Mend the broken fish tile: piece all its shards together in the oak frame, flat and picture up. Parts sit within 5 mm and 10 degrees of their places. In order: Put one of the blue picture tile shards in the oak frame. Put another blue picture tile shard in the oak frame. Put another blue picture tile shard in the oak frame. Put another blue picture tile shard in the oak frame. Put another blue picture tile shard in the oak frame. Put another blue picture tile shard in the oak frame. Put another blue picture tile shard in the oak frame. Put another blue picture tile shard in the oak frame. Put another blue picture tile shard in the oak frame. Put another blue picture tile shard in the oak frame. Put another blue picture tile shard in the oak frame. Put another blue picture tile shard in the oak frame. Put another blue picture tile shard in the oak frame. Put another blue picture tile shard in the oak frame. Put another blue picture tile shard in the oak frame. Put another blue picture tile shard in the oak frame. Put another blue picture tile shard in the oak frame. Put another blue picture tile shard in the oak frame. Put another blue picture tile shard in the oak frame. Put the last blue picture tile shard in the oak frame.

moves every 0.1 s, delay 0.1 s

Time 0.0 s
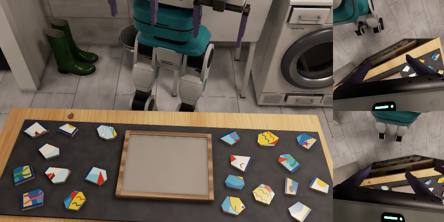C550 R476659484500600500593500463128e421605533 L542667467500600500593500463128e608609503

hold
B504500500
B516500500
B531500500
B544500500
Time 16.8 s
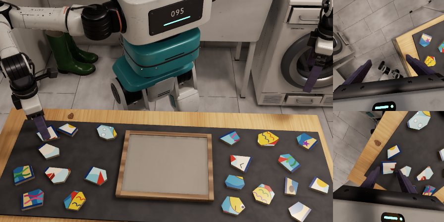C550 R403716417500600500543500410065e369655484 L622698456500600500466500406128e628641530

R500497497500506500488
R501494493500514500500
R502495490500521500500
R503497487500527500500
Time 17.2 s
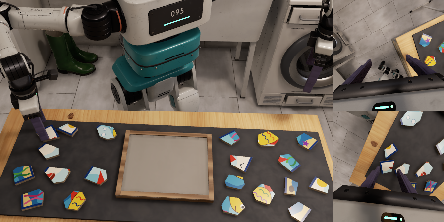C550 R403714415500600500529500404065e369654482 L622698456500600500466500406128e628641530

R503498486500529500500e500501485
R503499486500530500500e501501484
R503501485500530500500e501499485
R503502486500529500500e501501486
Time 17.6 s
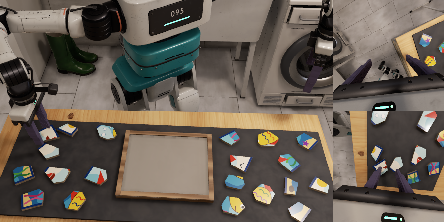C550 R404714408500600501484501401053e369654475 L622699456500600500466500406128e628641530

R503504488499526500500
R502506489499522500500
R502506492500516500500
R501505495500510500500
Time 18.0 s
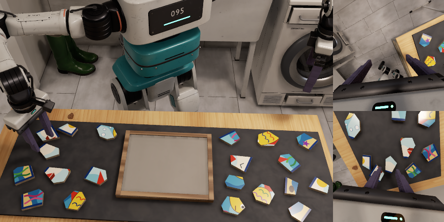C550 R405716403500600500449500414053e370654469 L622698456500600500466500406128e628641530

R500503498500506500500
R500502499
hold
hold
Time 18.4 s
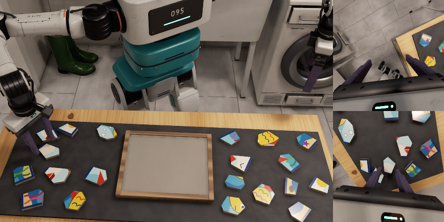C550 R405717402500600501442500419053e370654468 L622698456500600500466500406128e628641530

hold
R501510500
R501519499
R500516499
R500508500499501500481
